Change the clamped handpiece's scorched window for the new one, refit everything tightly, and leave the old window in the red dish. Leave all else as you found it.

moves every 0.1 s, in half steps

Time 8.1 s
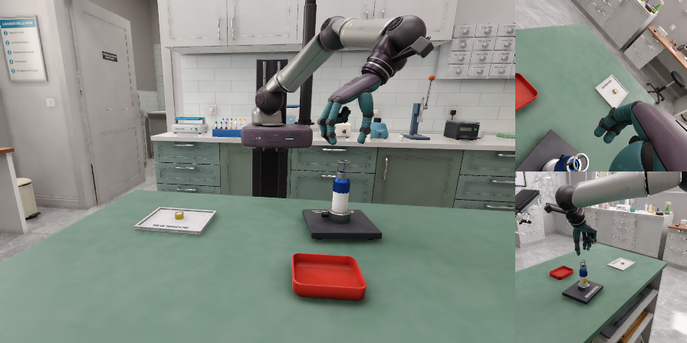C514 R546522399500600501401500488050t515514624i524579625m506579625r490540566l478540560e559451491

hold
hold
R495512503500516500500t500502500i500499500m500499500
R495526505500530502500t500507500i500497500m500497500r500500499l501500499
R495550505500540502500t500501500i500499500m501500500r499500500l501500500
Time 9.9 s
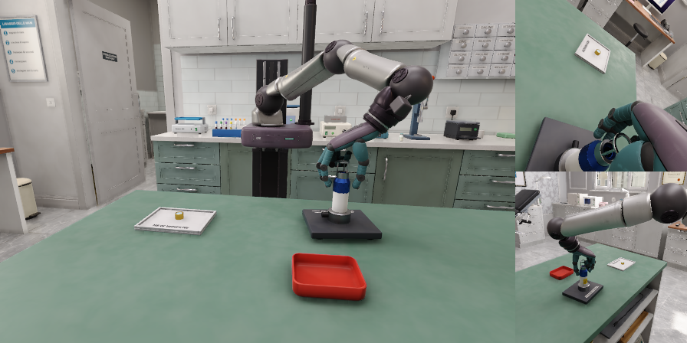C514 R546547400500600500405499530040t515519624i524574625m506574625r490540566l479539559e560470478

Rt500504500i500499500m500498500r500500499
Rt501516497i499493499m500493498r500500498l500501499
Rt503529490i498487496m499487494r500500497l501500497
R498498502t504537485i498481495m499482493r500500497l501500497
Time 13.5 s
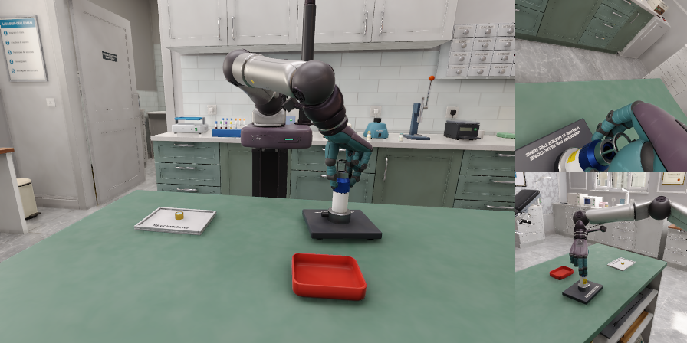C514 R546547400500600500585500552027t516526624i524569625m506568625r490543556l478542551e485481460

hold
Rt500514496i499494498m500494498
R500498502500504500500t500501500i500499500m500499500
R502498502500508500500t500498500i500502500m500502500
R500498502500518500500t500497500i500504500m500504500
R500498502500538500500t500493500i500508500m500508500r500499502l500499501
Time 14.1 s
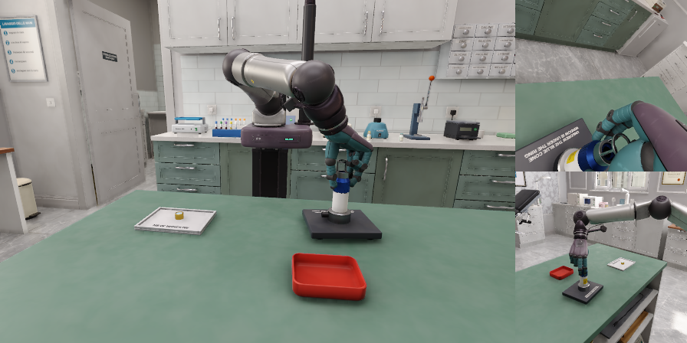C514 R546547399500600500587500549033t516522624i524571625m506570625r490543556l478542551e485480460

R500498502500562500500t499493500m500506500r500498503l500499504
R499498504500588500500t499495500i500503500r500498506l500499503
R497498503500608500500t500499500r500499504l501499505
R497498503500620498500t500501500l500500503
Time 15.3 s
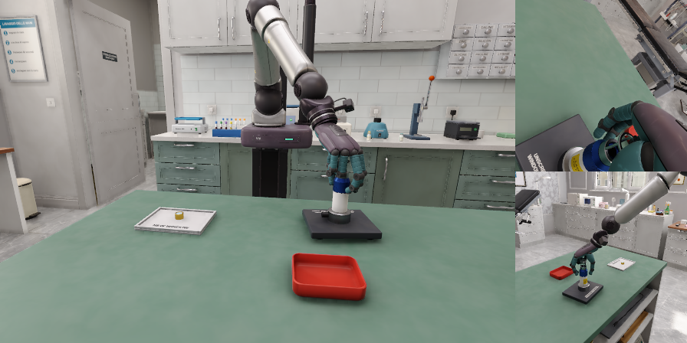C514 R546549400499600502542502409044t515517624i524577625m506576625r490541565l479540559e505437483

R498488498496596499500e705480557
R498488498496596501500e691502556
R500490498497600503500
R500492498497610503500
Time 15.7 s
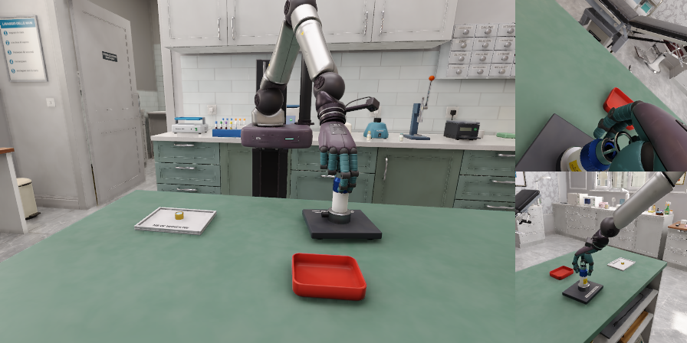C514 R546548400501600502492502400044t515517624i524577625m506576625r490540566l478539559e534435491

R500492498497618503500
R502492500497624503500
R502492502499626504500
R503496503499626504500
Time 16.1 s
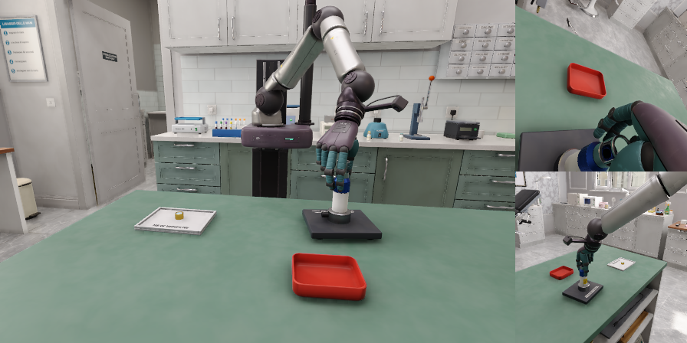C514 R545547399501600500435501424044t515517624i524577625m506576625r490540566l478539559e555444495

R503498503502628502500
R503500505502628502500
R503500505502628502500
R503500507502626502500
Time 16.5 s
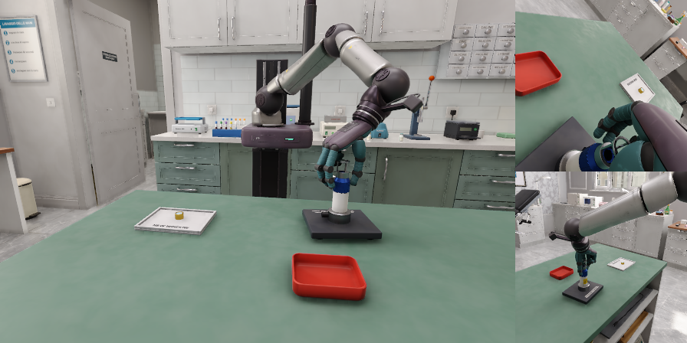C514 R546547399501600499402501482044t515517624i524577625m506576625r490540566l478539559e563458488

R503500507502608500500
R503500507502574500500
R501500506
hold
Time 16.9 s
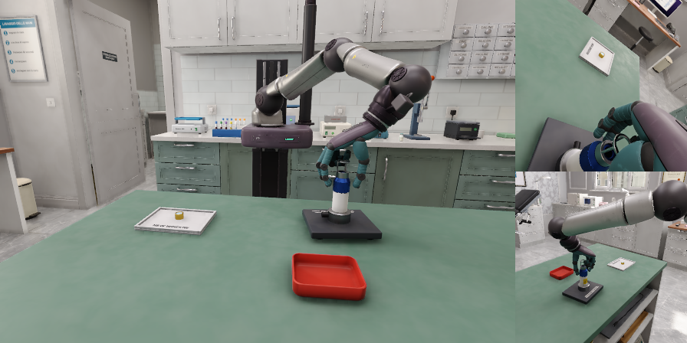C514 R546547399500600499404500528044t515517624i524577625m506576625r490540566l478539559e560469479

hold
hold
hold
Rt500510500i500490500m500490500
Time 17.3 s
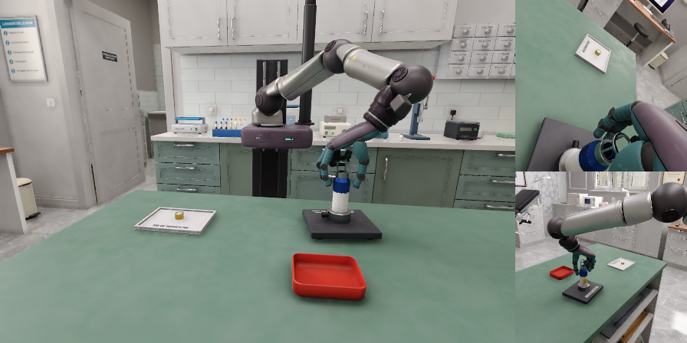C514 R546547400500600500405500530043t515518624i524576625m506576625r490540566l478539559e560470478

Rt500504500i499498500m500498500
Rt500502500i499498500m500498500
Rt500504500i500496500m500499500
Rt500504500i500496500m500500501
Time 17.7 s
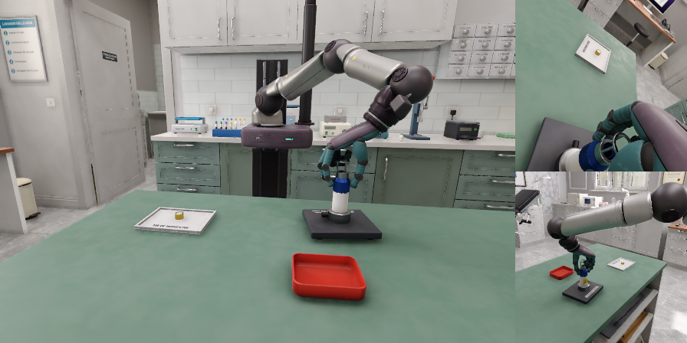C514 R546547400500600500405500530032t515524625i524570625m506571625r490540566l478539559e560470478

Rt500505500i500496500m500501500
Rt500505499m500497499
Rt501512497i499494499m500493498r500500497l501500498
Rt501519494i499491497m500490497
Rt501520494i499490497r500500497l501501497
R497498503500484500500t501520494i499489497m500490497r500500497
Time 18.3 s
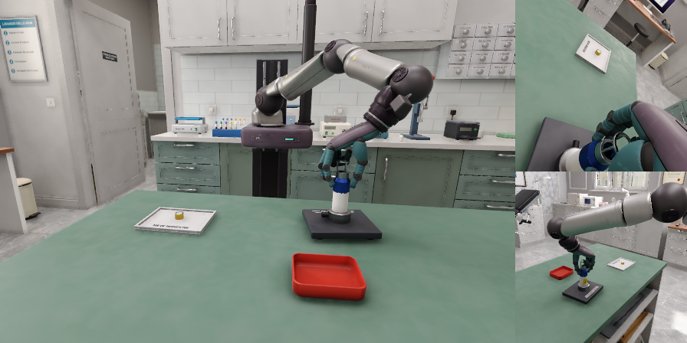C514 R546547399500600500405500530028t516526624i524569625m506570625r490540563l479539557e560470478

R497498503500448500500r500500497l501500498
R497498503500414500500r500500497l500500498
R498498502500390500500r500500497l500500498
R498498502500378500500
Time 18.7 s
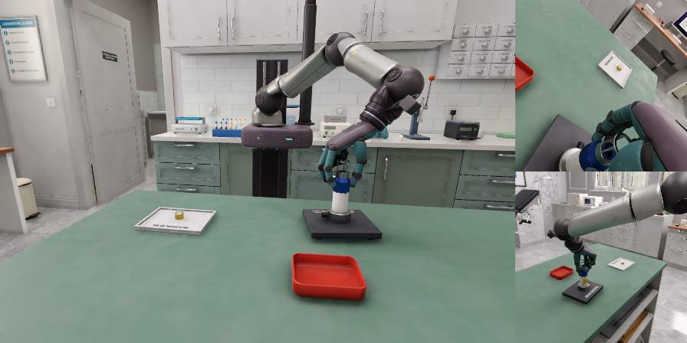C514 R546547399500600500400500497028t515526624i524568625m507569625r490540560l479540554e563462485

R498498502500374500500r500501497l500501498
R500498502500374500500
R500498502498374500500
R499498504498374500500t502521494i499492498m499492498r500501499l500501499
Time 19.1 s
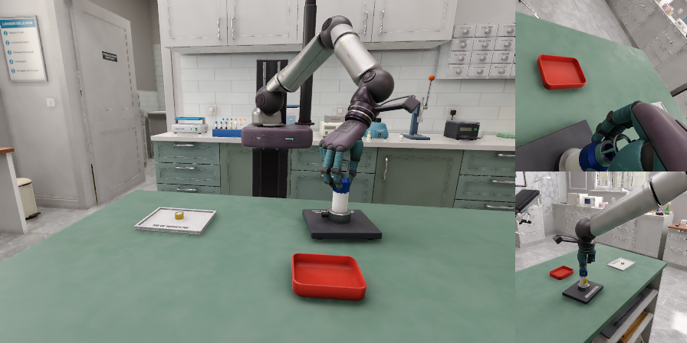C514 R546547399500600501423501436028t515525624i524567625m507569625r490541557l478541552e559448494

R499498504498372500500
R499498504498376500500
R500498502498384500500r499501499l500500499
R500500502498392500500
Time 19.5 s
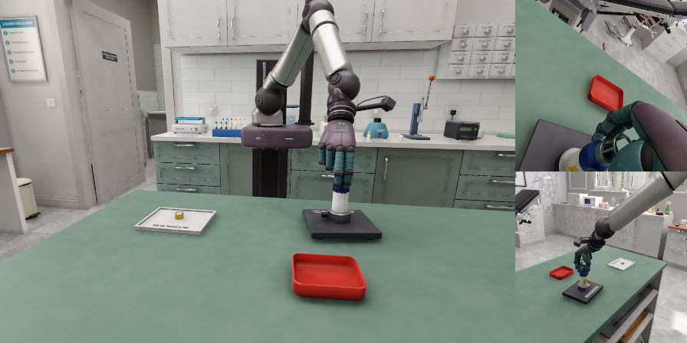C514 R546547400500600501478501402028t516525624i524568625m506569625r490542556l478542551e542437493

R500500502498398498500e309478446
R498498502498404498500
R498498502498406498500e291524445
R498500500500402498500e283554445
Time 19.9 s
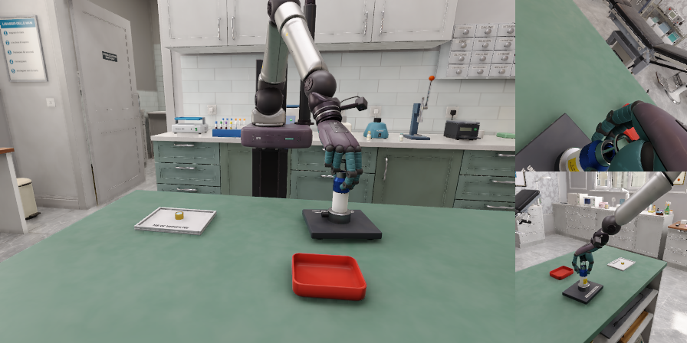C514 R546547400499600501530501405028t516526624i524568625m506569625r490542556l478542551e513435486

R500498500501394496500
R500498500501386496500
R498496500501380494500
R497494497501376494500e369646441
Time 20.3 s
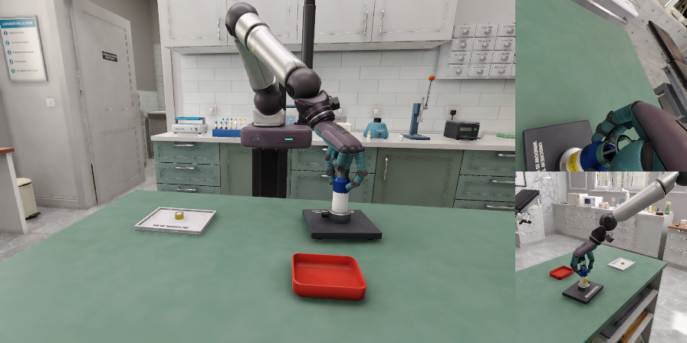C514 R546547400497600500577502437028t515525624i524567625m505569625r490542556l478542551e483448478

R497494497501374494500
R498496498501374494500
R498496500501374494500
R500496500503374497500
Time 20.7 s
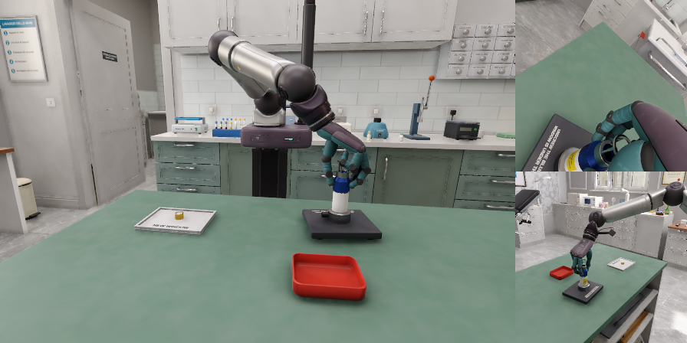C514 R546547400498600499600501498028t517525624i524567625m506568625r490542556l478542551e474468469

R500498502503378497500
R500498502502406498500
Rt498521494i498491498r500501500
hold
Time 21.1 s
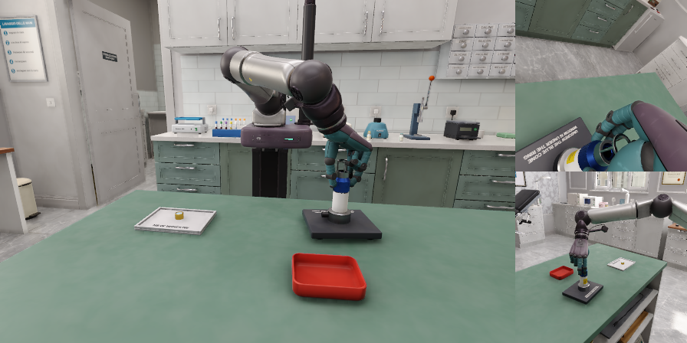C514 R546547400500600499587501549028t518525624i524568625m506568625r490542556l478542551e484479461

hold
Rt497522494
hold
Rt498517495i499492498m500495498
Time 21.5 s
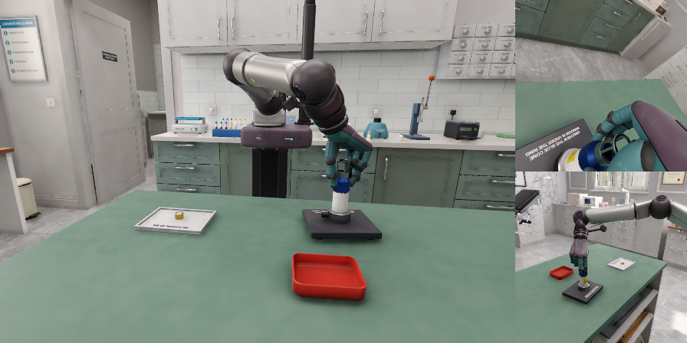C514 R546547400500600499585501553028t517525624i524568625m506568625r490543556l478542551e485480460

Rt499507498i500497499m500498499
R502498500502504498500t501499500i500501500m500501500
R500498502502510498500t500497500i500503500m500503500
R500498502502518498500t500496500i500505500m500505500
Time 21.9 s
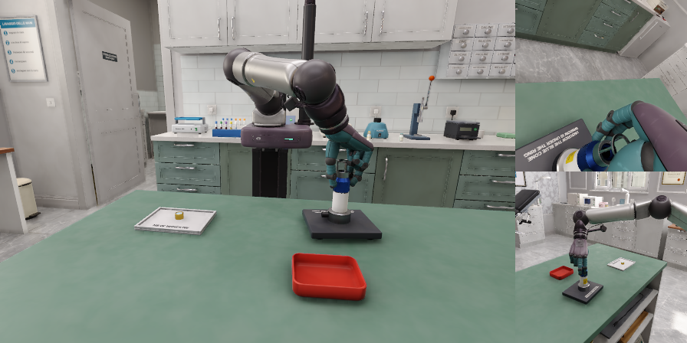C514 R546547399500600499586500551034t518522625i524570625m506571625r490543556l478542551e485480460

R497498503502538500500t498494500i500507500m500506500r500499502l500499501
R497498503502560500500t497494500i500505500r500498506l501498505
R497498503500588500500t498497500r500499504l501499504
R498498502500606500500t499500500l501499506e430430557
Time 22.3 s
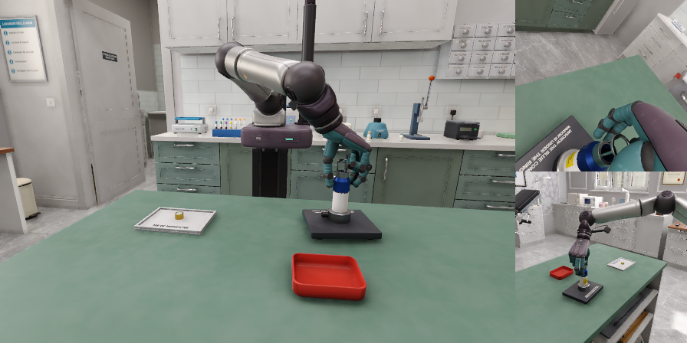C514 R546547399499600500598501522045t516516625i524576625m506576625r490541561l478540555e479475463

R497498503500620498500m501501500r500498504
R497498503500624498500l500499504
R499498504498626498500l500500502
R499500504498626500500r500500502
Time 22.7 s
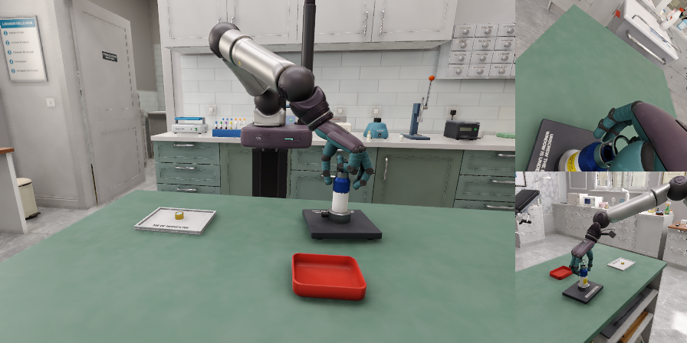C514 R546547400499600501591501458044t515517625i524576625m507576625r490539564l478539559e474460473

R499500504498624500500
R498498502498622500500r500501501
R496494499496614499500r500501501
R497492497496606499500e712422558
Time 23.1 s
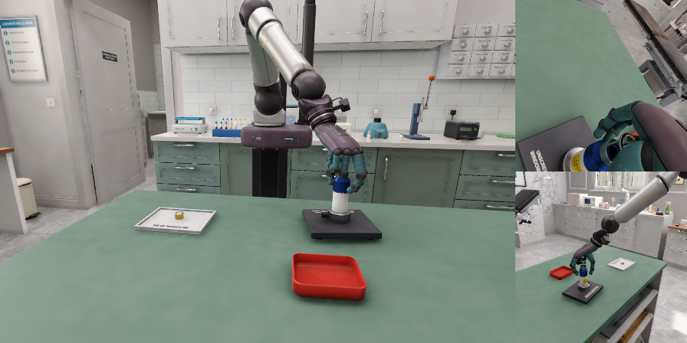C514 R546548400499600502549502413044t515517625i524576625m507576625r490540566l478539560e496440481

R497488497496598499500e709452557
R497488497496596499500e702480558
R498488498496596501500e693500556
R500490498498600502500
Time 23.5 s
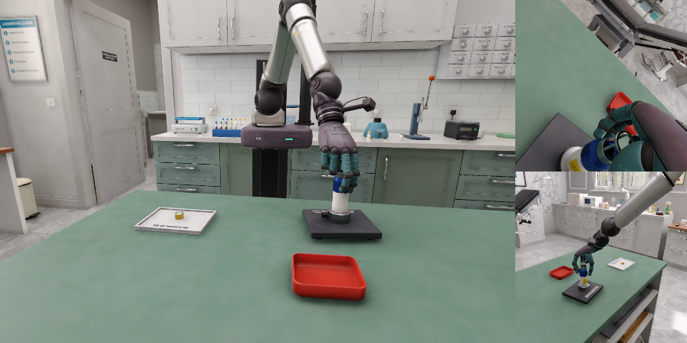C514 R546548400501600502500502400044t515517625i524576625m507576625r490540566l478539560e526434489

R500490498497608503500
R500492498497618503500
R502492498497624503500
R504494501497626503500
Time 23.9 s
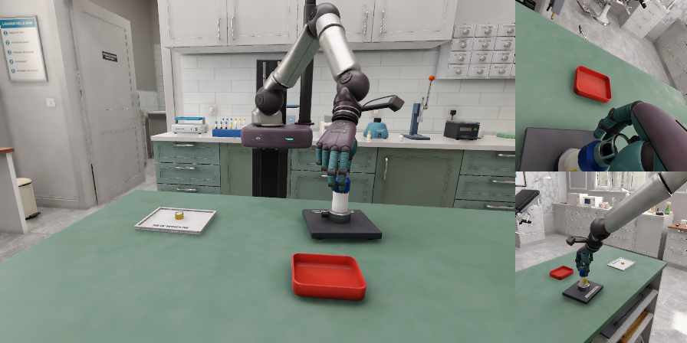C514 R546547399502600501443501418044t515517625i524576625m507576625r490540566l478539560e550441495

R503496503499626504500
R503498503501626504500
R503500505502628502500
R503500505502628502500
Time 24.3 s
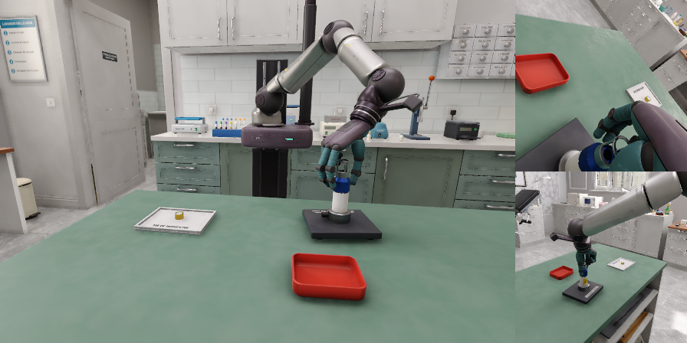C514 R546546399501600499404500472044t515517625i524576625m507576625r490540566l478539560e561454491

R503502505502628500500
R503502507502612500500
R503502507504578501500
hold
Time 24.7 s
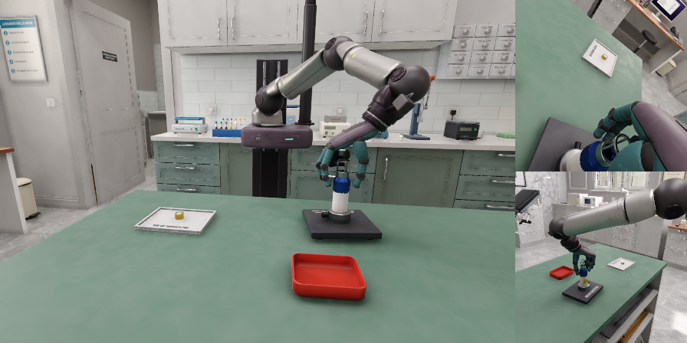C514 R546547399500600499404500526044t515517625i524576625m507576625r490540566l478539560e560468480

hold
hold
hold
hold
R498498502t500510500i500491500m500491500
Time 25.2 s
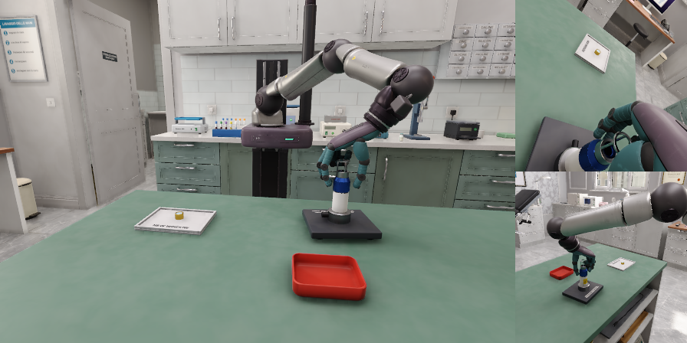C514 R546547400500600500405500530044t515517625i524576625m507576625r490540566l478539560e559470478

Rt500505500i500498500m500498500
Rt500502500i500498500m500498500
Rt499504500i500499500m500495500
Ri500499500m500495500
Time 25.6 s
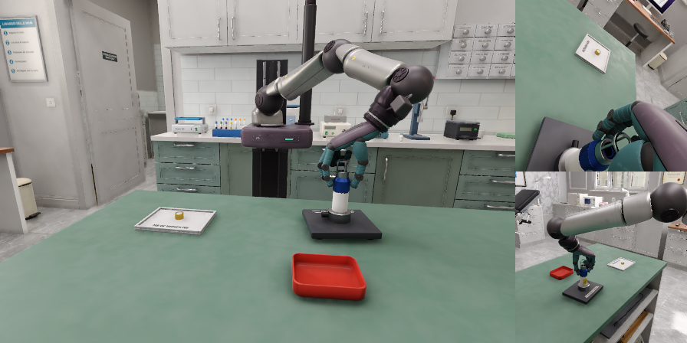C514 R546547400500600501405500530034t515523625i524572625m507571625r490540566l478539560e559470477

Rt500505500m500495500
Rt501506498i499497499m499497498r500500499
Rt501514496i499493498m499494497r500500497l501500497
Rt502520494i499490498m499490496
Rt502517495i499492498m500491497r500500497
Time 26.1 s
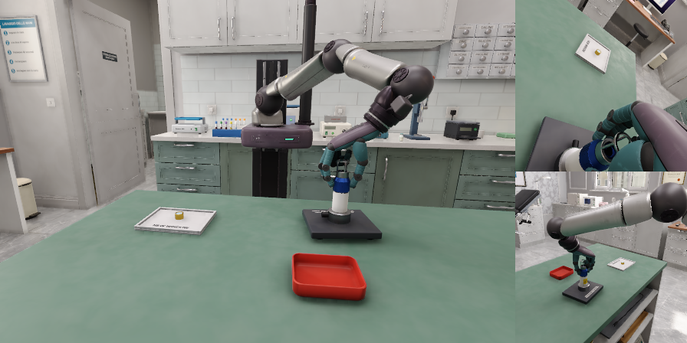C514 R546547400500600501405500530029t515526624i524570625m506569625r490540564l479539557e559470477

R497498503498486500500t501512497i499494499m500494498r500500497l501501497
R497498503498452500500
R497496503498418500500r500500497l500500498
R497496503500392500500r500501497l500500498
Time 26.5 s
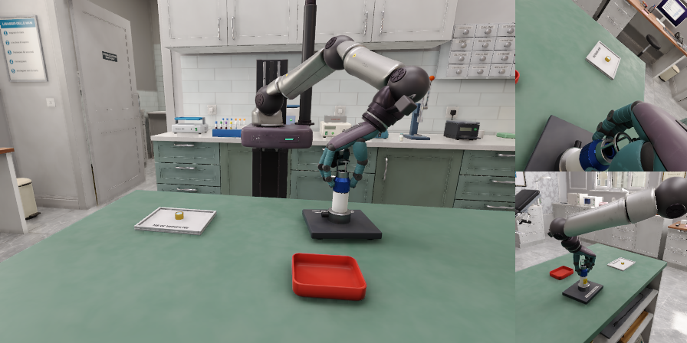C514 R546547400500600500401500513029t515526624i523570625m506569625r490540560l479540554e561465482

R498496502500380500500
R498496502500374500500r500501498l500501498e482406566
R500498502500374500500t501515496m500493498r500501498l500501498
R500498502498374500500t501518495i500494499
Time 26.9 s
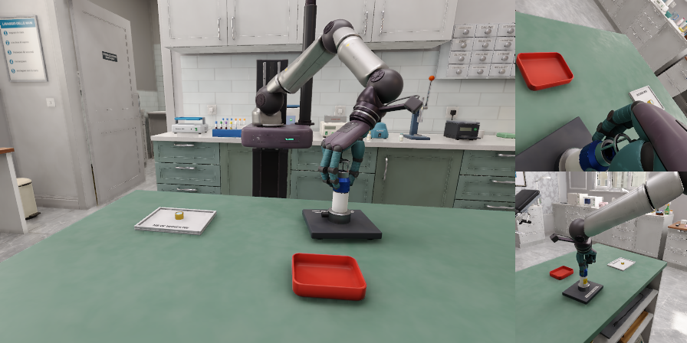C514 R546547400500600501413501451029t515525624i523569625m506568625r490541557l478541552e560451492

R500498502498374500500t501520495i499493499m500492498r499501499l500501499
R500498502498374500500r499501499
R500498502498376500500t501520494
R500498502498382500500r500501499
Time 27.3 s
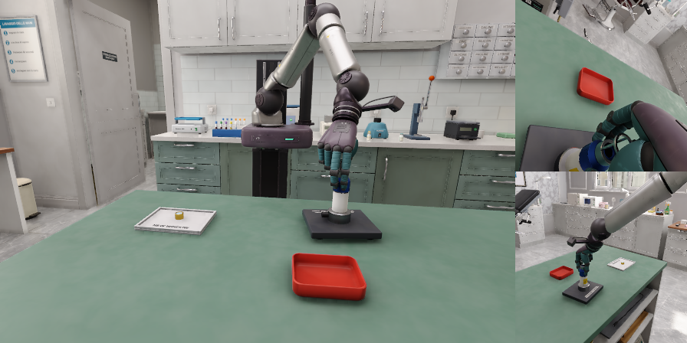C514 R546547400500600501462501408028t515525624i523569625m506568625r490542556l478542551e548439495

R500498502498390498500
R500498502498398498500e312478449
R500498500498404498500
R500498500498406498500e299522446
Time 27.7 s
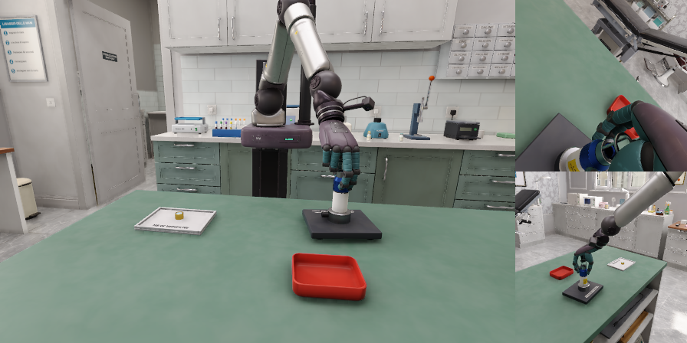C514 R546547400499600501517501401028t515526624i523569625m506569625r490543556l478542551e521434488

R500498500500402498500
R500498500501394496500t500518495i499492498e283582443
R500496500501386496500
R500494500501380494500
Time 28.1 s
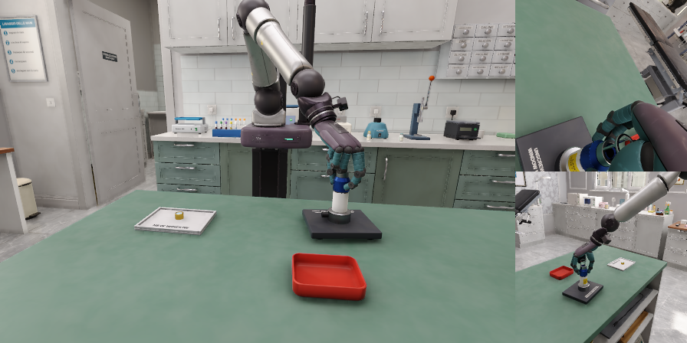C514 R546547400497600501565502424028t514526624i523568625m505568625r490543556l478542551e491443480

R498494500501376494500
R498494498501376494500
R498496500501374494500
R500496500501374496500
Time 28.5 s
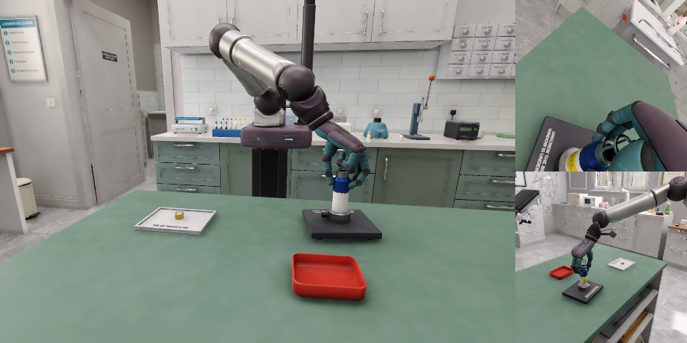C514 R546547400498600500596502471028t515525624i523568625m505568625r490543556l478542551e474463471

R500496500503374497500
R500496500503376497500t499521494i499494498m501494497
R500496502505404497500
R500496502505440497500
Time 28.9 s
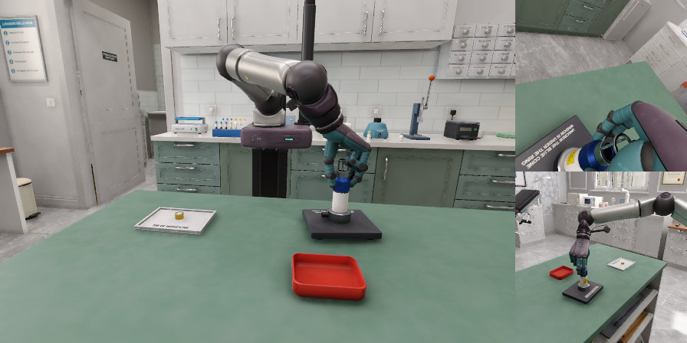C514 R546547399499600499591501542028t516525624i523569625m506568624r490543556l478542551e482478462

hold
Rt498519494i499492498m500493498
hold
hold
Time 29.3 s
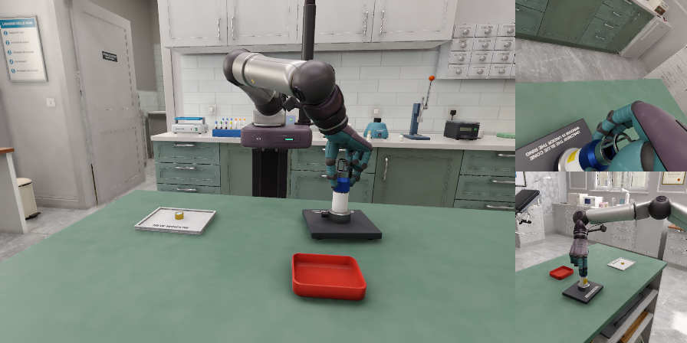C514 R546547399500600500585500553028t516526624i524569625m507569625r490543556l478542551e486480460

R502496502502502500500t498516496i499493499m500493498
R502496502500504500500t499507498i500497499m500497499
R502496502500510500500t500499500i500501500m500501500
R501496504500518498500t500498500i500503500m500503500
